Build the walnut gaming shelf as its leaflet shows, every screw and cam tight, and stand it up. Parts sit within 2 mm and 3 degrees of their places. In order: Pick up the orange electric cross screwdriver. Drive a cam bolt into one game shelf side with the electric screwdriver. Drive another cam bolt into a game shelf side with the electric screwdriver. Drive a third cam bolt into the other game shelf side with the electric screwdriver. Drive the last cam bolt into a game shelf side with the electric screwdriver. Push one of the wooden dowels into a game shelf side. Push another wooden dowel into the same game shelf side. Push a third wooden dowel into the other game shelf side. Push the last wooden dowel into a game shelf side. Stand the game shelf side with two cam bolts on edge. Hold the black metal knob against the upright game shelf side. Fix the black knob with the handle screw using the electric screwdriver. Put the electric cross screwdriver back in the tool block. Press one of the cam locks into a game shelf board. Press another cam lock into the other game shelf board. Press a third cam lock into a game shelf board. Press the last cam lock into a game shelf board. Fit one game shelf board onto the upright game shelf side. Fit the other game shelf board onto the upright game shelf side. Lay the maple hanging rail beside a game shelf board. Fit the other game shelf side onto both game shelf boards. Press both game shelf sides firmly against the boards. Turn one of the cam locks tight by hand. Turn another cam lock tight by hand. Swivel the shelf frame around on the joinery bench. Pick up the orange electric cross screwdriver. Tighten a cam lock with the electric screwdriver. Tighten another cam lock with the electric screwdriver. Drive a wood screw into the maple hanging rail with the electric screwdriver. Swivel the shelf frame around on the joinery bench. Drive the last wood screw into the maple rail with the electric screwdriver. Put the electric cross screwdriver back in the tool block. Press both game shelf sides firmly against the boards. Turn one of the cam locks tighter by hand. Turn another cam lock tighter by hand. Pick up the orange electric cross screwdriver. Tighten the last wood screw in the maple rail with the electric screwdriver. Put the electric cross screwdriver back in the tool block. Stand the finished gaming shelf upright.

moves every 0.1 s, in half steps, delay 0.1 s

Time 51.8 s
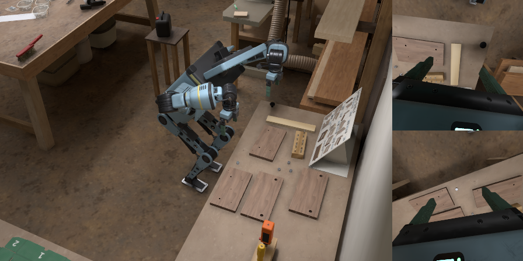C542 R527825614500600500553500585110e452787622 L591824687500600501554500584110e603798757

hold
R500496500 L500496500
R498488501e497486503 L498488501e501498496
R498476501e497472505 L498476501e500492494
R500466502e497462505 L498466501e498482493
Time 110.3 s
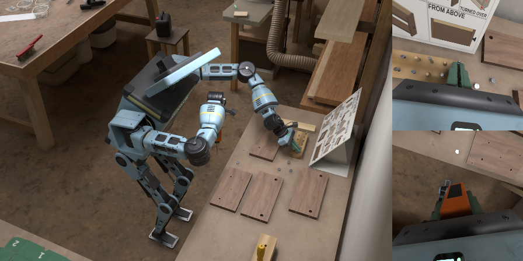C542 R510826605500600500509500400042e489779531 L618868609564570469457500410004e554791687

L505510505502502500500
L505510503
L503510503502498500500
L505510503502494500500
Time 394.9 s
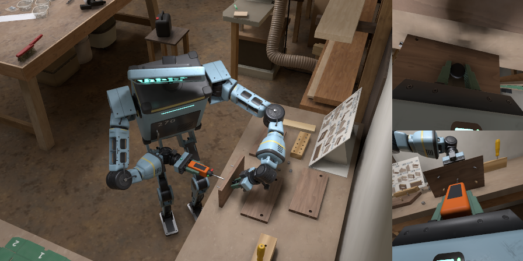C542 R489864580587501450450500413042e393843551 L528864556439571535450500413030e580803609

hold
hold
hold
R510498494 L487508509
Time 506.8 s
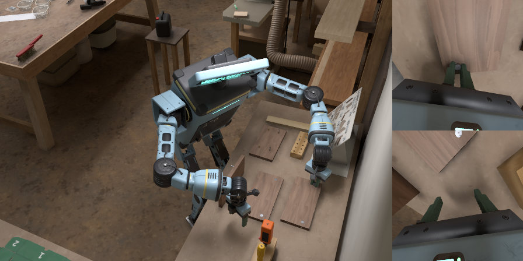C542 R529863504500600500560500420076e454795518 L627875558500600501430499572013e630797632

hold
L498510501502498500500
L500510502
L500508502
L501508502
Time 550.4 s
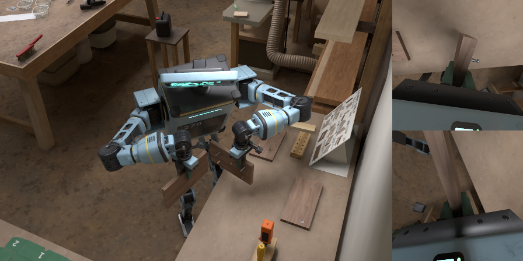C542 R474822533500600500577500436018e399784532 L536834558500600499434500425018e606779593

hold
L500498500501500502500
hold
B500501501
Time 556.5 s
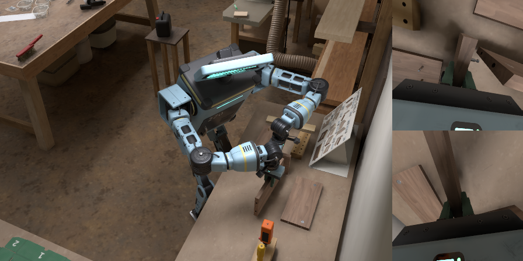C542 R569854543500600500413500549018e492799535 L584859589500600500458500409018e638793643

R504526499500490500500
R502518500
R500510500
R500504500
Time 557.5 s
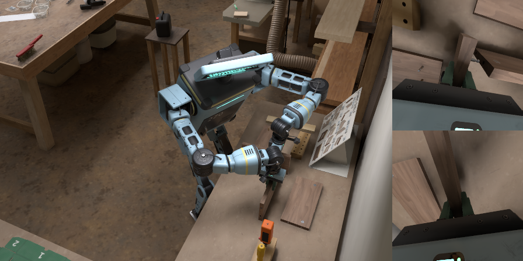C542 R571860543500600500409500542018e495802537 L584859589500600500458500409018e638793643

R511502513
R507502512
R506502510
R504502509
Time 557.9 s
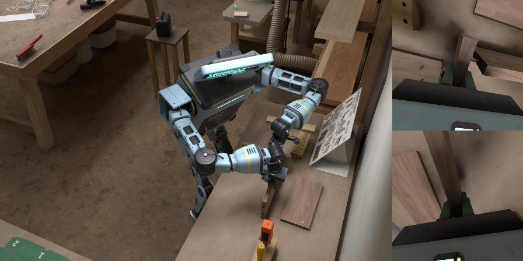C542 R573860545500600500409500541018e496802537 L584859589500600500458500409018e638793643

R502502507498500500500
hold
hold
hold
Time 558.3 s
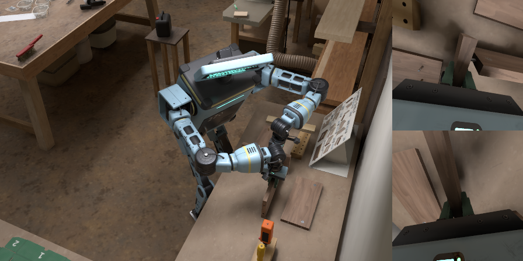C542 R573860546500600500409500541018e497802538 L584859589500600500458500409018e638793643

R503502503
R504502507
R505502512
R507502514
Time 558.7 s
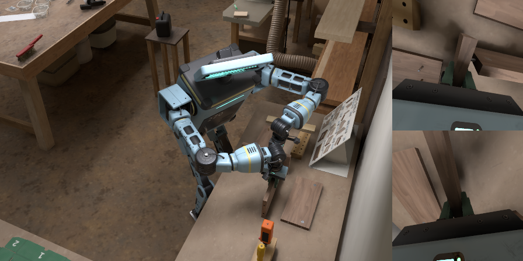C542 R574860547500600500409500541018e497802538 L584859589500600500458500409018e638793643

R509502515
R508502516
R508502516
R509502515
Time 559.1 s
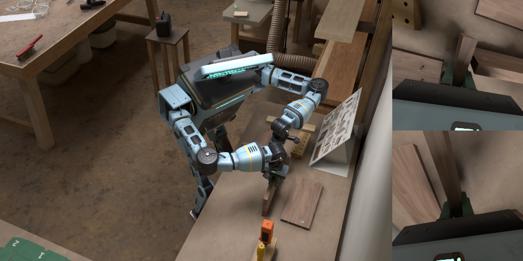C542 R574860548500600500409500541018e498803538 L584859589500600501459501409018e638793643

hold
hold
R504504507
R503504505
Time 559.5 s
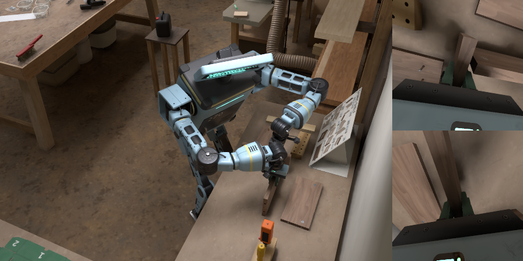C542 R574860549500600500409500540018e499803539 L584859590500600501459501409018e638793643

R502502500
R499502496 L497502495
hold
hold
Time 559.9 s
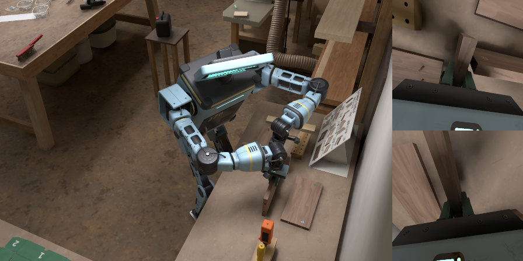C542 R574860549500600500409500540018e498803538 L584859589500600501458500409018e638793643

hold
R500498500500500500500 L500498500501500502500
hold
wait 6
R500500500500500500520 L500500500500500500520
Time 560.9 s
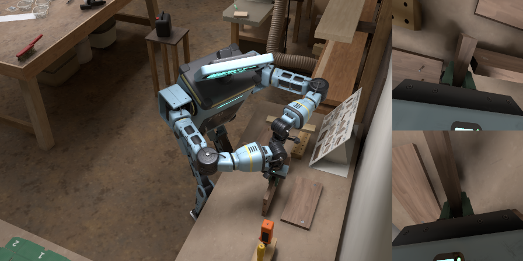C542 R574860548499600500409499541018e498803538 L584859589500600501458500409018e638793643

hold
hold
hold
hold
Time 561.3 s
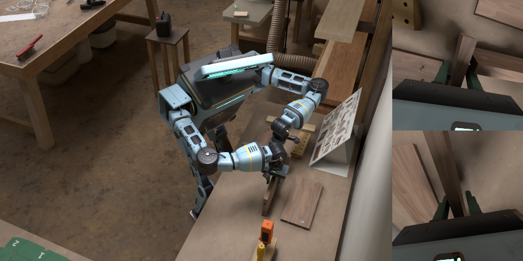C542 R574860548500600500409500541038e498803538 L584859589500600500458500409038e638793643

L500500502
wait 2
R500498500 L500498500
R500484500499500498500 L499486498
R500466498 L497470497
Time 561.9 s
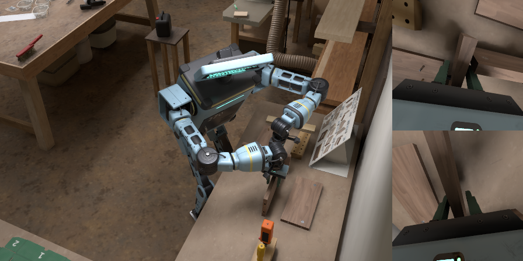C542 R574858548500600500409500541038e498802538 L584858589499600501458500409038e639792643

R499442498 L497446497
R498426500 L498428500498502500500
R498424500502506500500 L500426500498506500500
R495436495502518500462 L504438501496514501462
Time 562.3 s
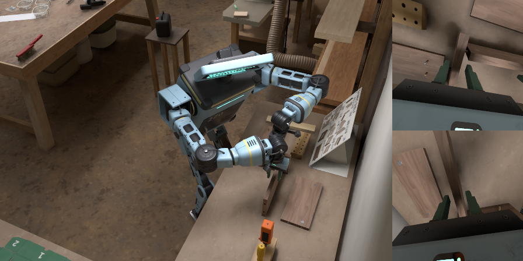C542 R574846548501600500409501541038e498797538 L583846589500600500457499410038e639787644

R492466484506540501500e491480496 L510468502487534503500e515484531
R487492476508560500500 L513496505478554505500
R486504472508570500500 L515506506475562502500
R486504472510572500500 L515508506475564500500
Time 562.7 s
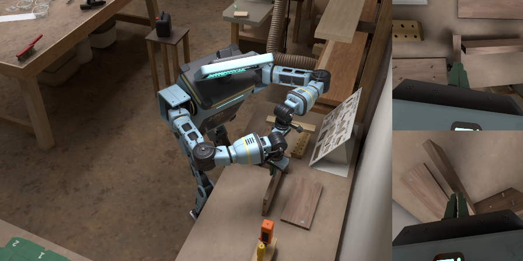C542 R572840543501600504434498575000e495794536 L586840590495599486428487432000e643786653

R486504472510572500500 L515508506474564498500
R487504470510572502500e477504492 L515508508472562497500
R486504472511570505500e481502493 L515506508471562493500
R486502472511570505500e481504493 L515506506467560490500
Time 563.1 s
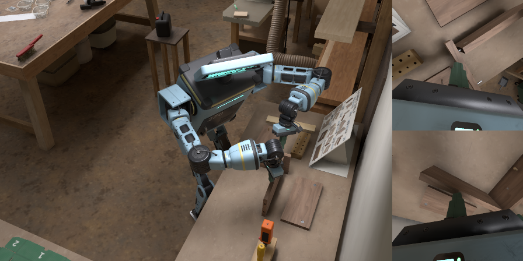C542 R569840537504599511482490598000e490795534 L589842591487595470405480476000e647790666

R486504472511572505500e481506493 L513506505466560487500
R486502472513572507500e485502494 L515504508467558485500
R486504472513570507500 L515506508467554484500
R486504472512570509500 L513506505469548482500e502506556
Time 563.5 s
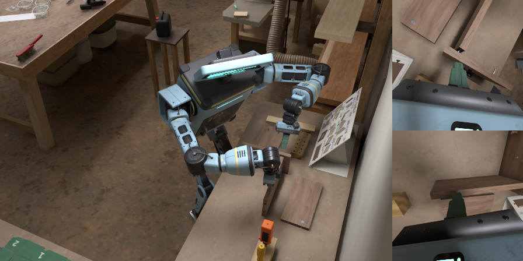C542 R566841532506598516530483594000e487796533 L592843593481587455402487518000e649793677

R486504472514570510500 L509502504477536486500
R486502472514570510500 L506502501485524492500
R487504470514570512500 L502502500
R487502470515570514500
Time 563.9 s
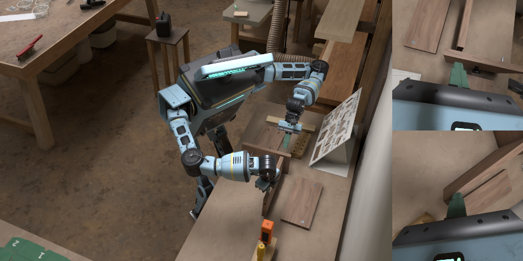C542 R563841525510597522574478563000e484797532 L594843593476582448409500542000e649794687

R486504472517568515500 L500500500500500500500
R486504474517568515500e493496496
R486504472517568516500
R486502472516566518500
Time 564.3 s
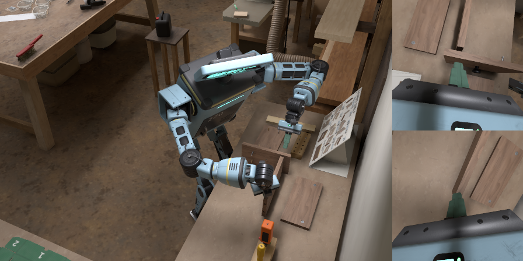C542 R560842519512595528598483514000e482798532 L594843593476582448409500542000e649795687

R488502474516564518500
R490502475515560516500
R490502481512546511500
R493502488506528508500
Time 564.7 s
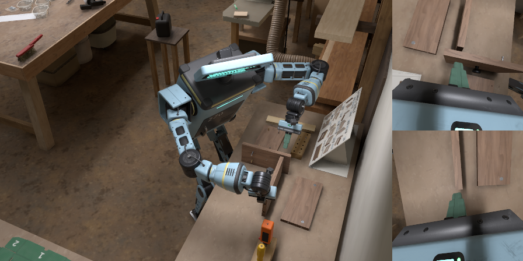C542 R557843513515593533594496467000e482798532 L594843593476582448409500542000e649795687

R498500493503514503500
hold
R500500500500500500500
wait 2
R505518503 L500518500
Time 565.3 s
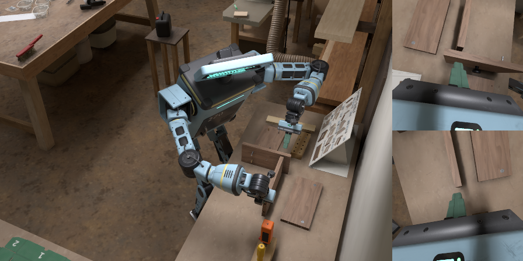C542 R557843512516593534591499458000e481798532 L594843593476582448409500542000e649795687

R509538506500498500500 L500538498
R512560509 L499560498
R512574511e511528505 L499574498
R510580509 L499578496502498499500
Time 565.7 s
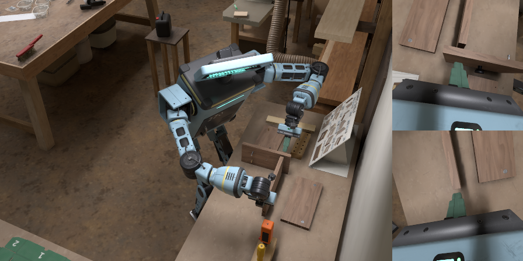C542 R559853514516593534591500459000e483804533 L593853593476582448409500542000e649800686

R505574505500500500500 L499574496
R503570505 L497566495500500500500
R504560507 L498552493
R505536514 L497528489
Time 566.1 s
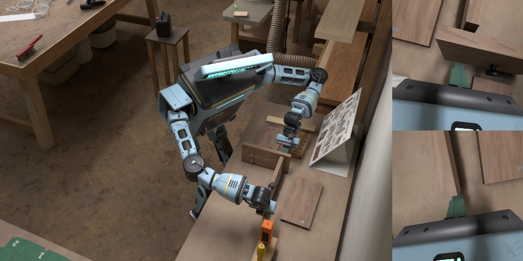C542 R559868515515593534591500459000e485810535 L593869592476582448409500542000e648807683

R508516518 L495510486
R509504521 L492500484
R514502528 L489496477
R517502533 L488494472
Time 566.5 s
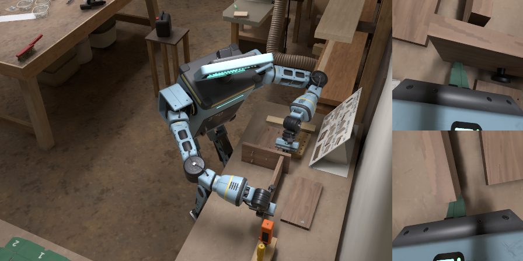C542 R560871516515593533591500458000e484811535 L592872591477583449409500541000e647808681

R519502538 L485494468
R522502543 L484492463
R525500548 L483490461
R527500548 L481488460
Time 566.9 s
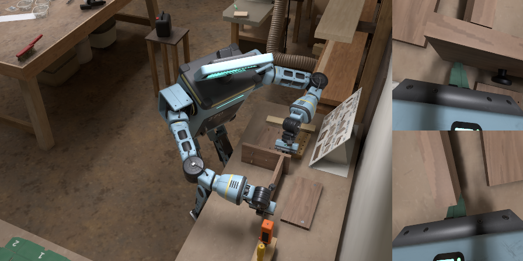C542 R560871517514594530591500458000e484811535 L592873589478585451409500541000e647808678

R529500550 L480486458
L480486458
hold
hold
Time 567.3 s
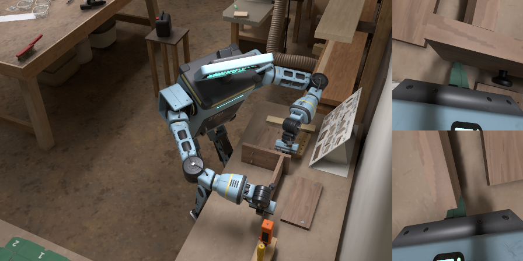C542 R560871517513595528590500457000e483811535 L592873589479586453409499541000e647808677

R528500546 L482486463
R525500539 L485486469
R519500530 L488488481
R514500518 L494492492
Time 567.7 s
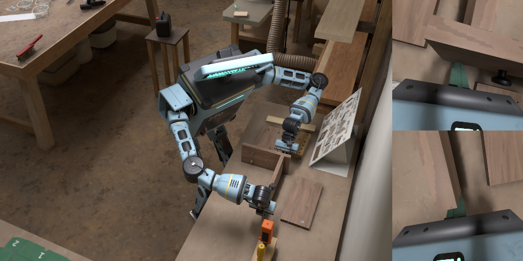C542 R560871517513595529591500458000e484811535 L592872589478585452409500541000e647808678

R508500508 L500494502
R501498496 L505494512
R494490484 L509486521
R489474477 L511472523
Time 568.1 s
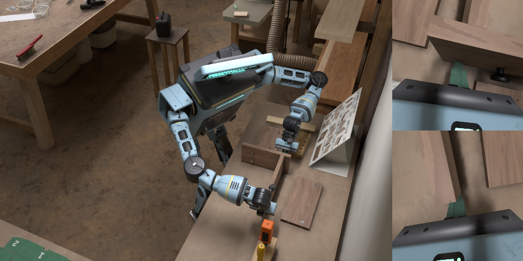C542 R560872517515593533591500459000e485812535 L592871590476583449409500542000e648808681

R494446484e496466491 L507444514
R496422493 L502420507
R497410497 L499408504e506452508
R497410497 L499410504
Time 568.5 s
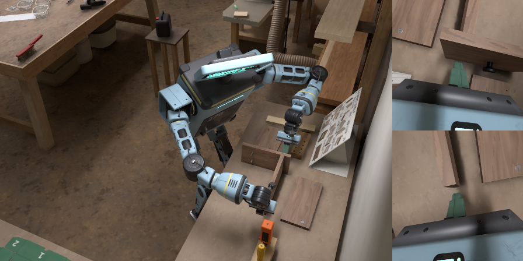C542 R559861514516593534591500459000e484806534 L594859594476582448409500542000e649802687

R499414498 L500414502
R499422498500498500500 L500422502
R500444500 L500442502
R500466500 L500464502
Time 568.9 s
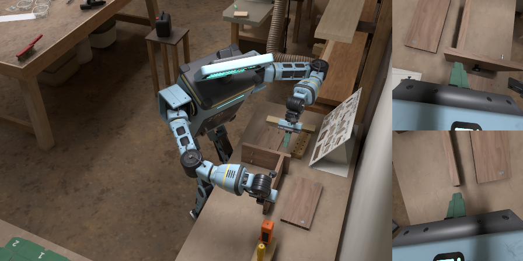C542 R558840513516593534591499460000e484797532 L594839594477582448409500542000e649792688

R500486500 L500484500
hold
hold
hold
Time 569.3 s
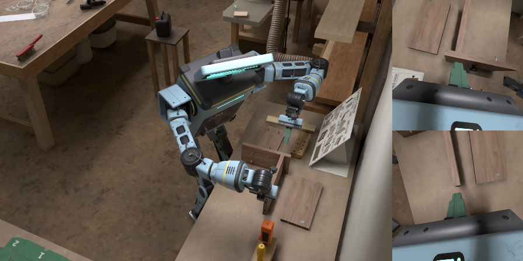C542 R559837513515593534592500460000e484796532 L594836595476582448409500542000e649791688

L500500500 B501499502
B502495507
B505490514
B508484521
B511480527
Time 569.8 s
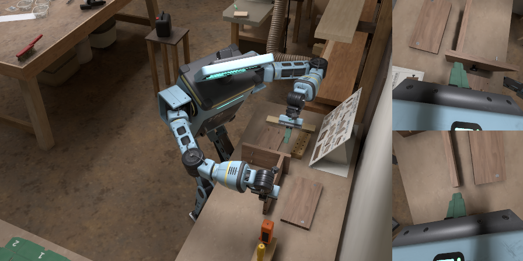C542 R561837513515593534592500462000e485796530 L594836595477582447408500540000e648791689

B513476533
B515472539
B517469544
B518467546
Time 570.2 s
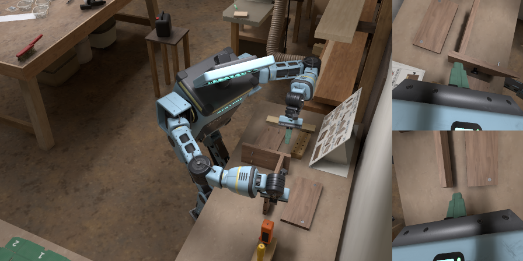C542 R570837508511593536596500471000e494796518 L595836593483582446405500530000e639791693

B519465548
B520465549
B520465549
B519466548
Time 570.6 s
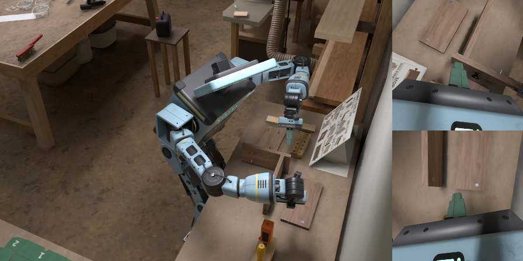C542 R585837503506593537599500485000e508796502 L597836591491582444401500516000e626791696

B517468545
B516470542
B515474538
B513477533
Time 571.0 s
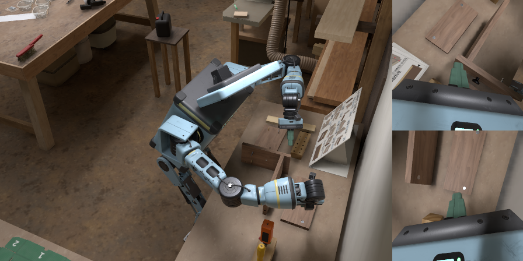C542 R599838501501593537600500499000e523796489 L599836590499582443400500502000e613791698

R502500500 B510481526
B507486519
B504491512
B502496505
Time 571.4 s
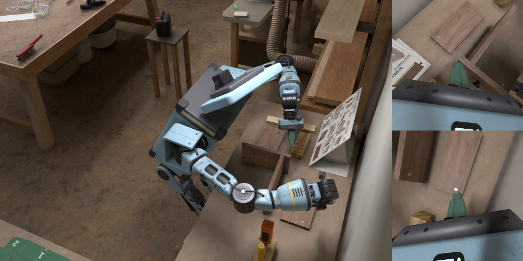C542 R609838501497593537600500508000e534796482 L601836589504582443400500493000e605791698

hold
hold
hold
hold
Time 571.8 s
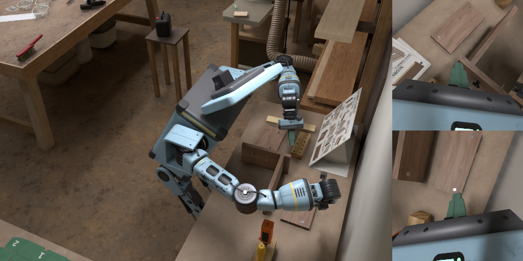C542 R609837501497593537600500509000e534796482 L601836590504582443400500493000e605791698

hold
R477496494499494512500 L505504497500488508500
R447490489496488526500 L507508496502472517500
R420486482492484539500e500478498 L512510493504456526500
